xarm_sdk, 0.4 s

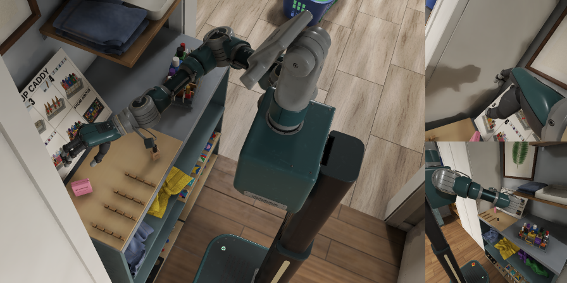R 535 119 258, 36 56 -75, 53 54 65, 67, tips 15 6 124, 24 88 125, 7 88 126, -10 40 66, -22 39 60. Base. Camera 42 571 1321, 15 -52 -84, -93 -36 6
arm.set_servo_cartesian([535.1, 118.8, 258.2, 139.0, -6.0, 140.5])
arm.set_gripper_position(597)
arm.move_thumb(14.5, 5.7, 124.3)
arm.move_index(24.2, 87.9, 125.5)
arm.move_middle(6.6, 88.3, 125.6)
arm.move_ring(-10.1, 40.2, 65.9)
arm.move_little(-21.5, 38.7, 59.9)
base.move(0.0, 0.0, 0.0)

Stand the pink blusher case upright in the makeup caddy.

arm.set_servo_cartesian([531.4, 96.5, 191.2, 160.0, -3.6, 130.3])
arm.set_gripper_position(600)
arm.move_thumb(14.6, 5.8, 124.3)
arm.move_index(24.2, 88.1, 125.5)
arm.move_middle(6.7, 88.5, 125.6)
arm.move_little(-21.3, 38.7, 60.0)
base.move(0.0, 0.2, 0.0)
